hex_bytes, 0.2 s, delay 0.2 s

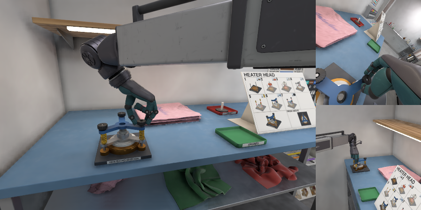R -49 174 445, -1 100 0, 96 1 28, 24, tips 15 27 122, 24 65 122, 6 67 123, -8 29 64, -17 31 56. Base. Camera 291, 1 26 96, 100 -2 0

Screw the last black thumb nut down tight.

7F57FA7FC7F781024DAD78008008008007EC7FF800800800800800800800800800800800800
